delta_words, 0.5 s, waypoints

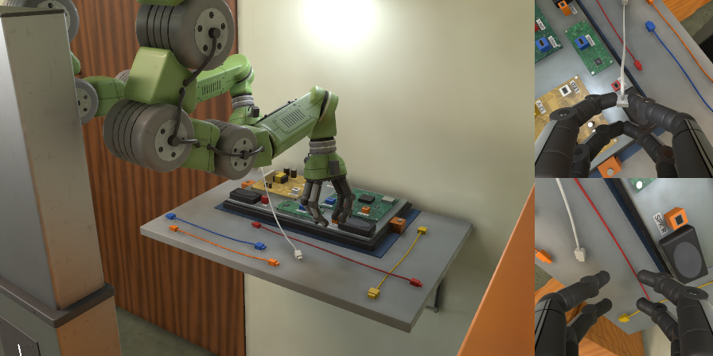R 140 525 1041, 11 97 -23, 91 -1 41, 30, tips 19 -23 147, 18 23 147, -18 23 147, -18 -23 147. L -40 483 1286, 17 89 -42, -93 0 -37, 6, tips 18 9 145, 18 -13 145, -18 -4 145, -18 4 145. Base. Camera 618, 0 38 93, 100 0 0

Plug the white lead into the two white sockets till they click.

R left 72 down 17 near 15 tipnear 8 cw 3 tipright 3 open 1t500499500i500501500m500500500r500500500 L left 4 down 16 away 8 tipaway 1 close 6t500461470i500554447m500549448r500451448 B500500500
